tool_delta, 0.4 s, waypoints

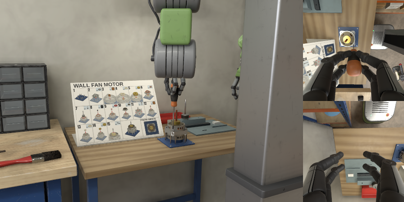R 448 218 1280, 0 100 0, -91 0 -41, 48, tips 19 -32 146, 18 32 147, -18 32 147, -18 -32 147. L 101 181 1162, 0 100 0, 39 0 -92, 8, tips 19 13 146, 18 -11 146, -18 -11 146, -18 12 146. Base. Camera 423, 0 19 98, 100 -1 0

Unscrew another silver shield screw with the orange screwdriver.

R501500500500500500501i500500501m500499500r500500500 L499502498500500599492t499490496i501518492m501517492r501479490 B500500500
